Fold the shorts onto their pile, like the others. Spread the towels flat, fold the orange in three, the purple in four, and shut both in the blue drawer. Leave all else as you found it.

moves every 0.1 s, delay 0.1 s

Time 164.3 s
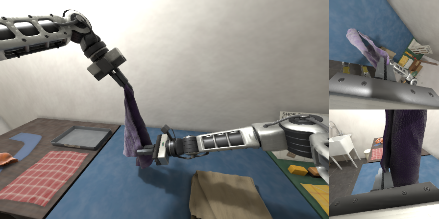C528 R475593333406530514512491599003e588543302 L470532351552585511583447517003e409505284 E498528

R512498499501502494500 L498503501501494501500
R515498499502502492500 L498504501502492500500
R519497500502503490500 L497506502502490500500
R521496500502504489500 L497507503502489500500
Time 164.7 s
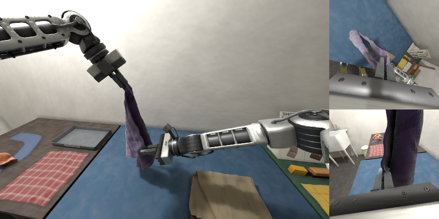C528 R480592333409537517514487598003e590539301 L470534352550585516582447523003e407505282 E498528

R522495500503505489500 L497507502503489500500
R521495500503505489500 L496507502503489500500
R520495502503505488500 L496507502502488500500
R518494503504504488500 L496507503502488500500
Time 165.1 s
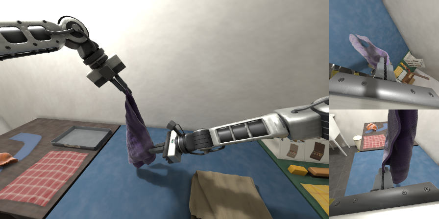C528 R491590333419552526518480596003e595525297 L468537353546584529576446535003e402504278 E498528

R517493503504504489500 L496507503502489499500
R517493503504505489500 L497508503502489499500e496495492
R517492504504505488500 L497508503502489499500
R516491506504505488500e494474493 L496508503502489499500
